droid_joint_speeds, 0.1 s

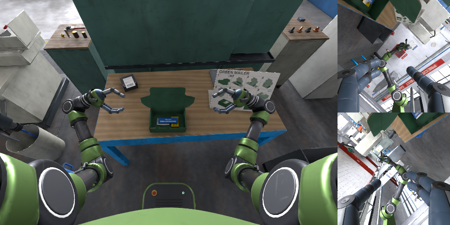R joints 32 15 87 112 -96 145, 512 -237 1183, -8 98 -19, -60 -20 -77, 51, tips 0 -34 145, 12 33 146, -12 34 146. L joints 32 15 87 112 -96 145, 511 236 1184, -8 -98 -19, 60 -20 77, 51, tips 0 35 145, 12 -34 147, -12 -34 146. Torso joints 754. Base. Head 0 58. Camera 103 0 1746, 53 0 -85, 0 -100 0

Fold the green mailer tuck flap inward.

[0.00, 0.01, 0.01, 0.00, 0.01, 0.02, 0.60, 0.000, 0.000, 0.000, 0.000, 0.000, 0.000, 0.000, 0.000, 0.000, 0.00, 0.01, 0.01, 0.00, 0.01, 0.02, 0.59, 0.000, 0.000, 0.000, 0.000, 0.000, 0.000, 0.000, 0.000, 0.000, -0.092, 0.000, 0.000, 0.00, 0.00, 0.00]
